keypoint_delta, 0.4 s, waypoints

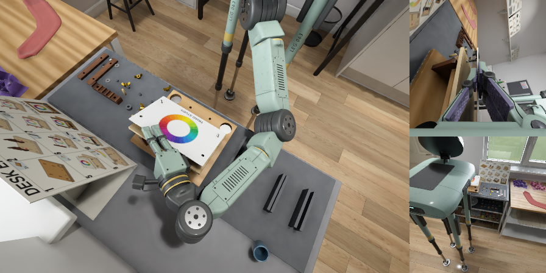R -118 456 195, -47 19 86, 22 -92 33, 1. Base. Camera 1375, 4 92 38, 100 -5 0

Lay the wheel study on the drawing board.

R499509498501496502499504499 B500500500
